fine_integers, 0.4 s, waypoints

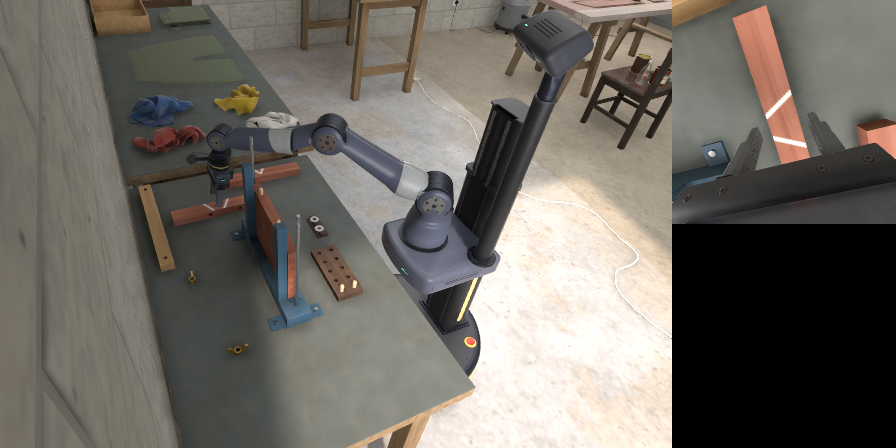R 649 -371 822, 17 0 -98, 2 -100 0, 61. Base. Camera 841 846 1789, -35 -66 -67, -91 41 7
64889,-37093,82200,31275,260,2730,6126,0,0,0

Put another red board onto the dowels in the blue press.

64799,-37005,77808,31290,399,2710,6126,8,-9,2
